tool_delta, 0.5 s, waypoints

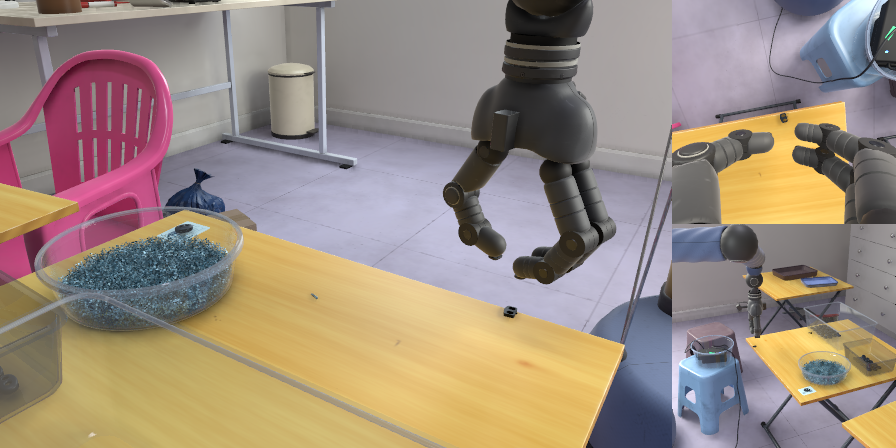R 169 264 504, -1 100 0, 65 0 -76, 22, tips 0 -23 158, 15 21 160, -15 21 160. Camera 877, 0 40 91, 100 1 0

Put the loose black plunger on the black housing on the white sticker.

R501504536499500500500t500500500i500500500m500500500
